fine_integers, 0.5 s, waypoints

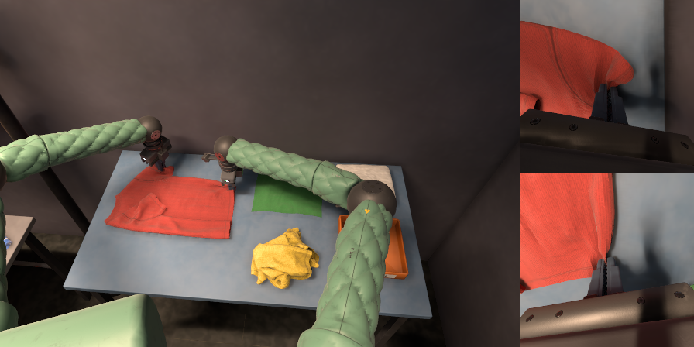R 866 7 20, 4 1 -100, 100 1 4, 3. L 929 289 26, 4 2 -100, 89 -46 2, 4. Base. Camera 57 -187 1097, 63 7 -77, 9 -100 -1
86647,712,2036,21958,22090,531,318,92928,28881,2586,26811,16355,668,363,0,0,0

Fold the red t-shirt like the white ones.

84899,703,3796,21332,21485,1742,0,89433,28803,5819,25112,18390,2375,0,-3,2,-1
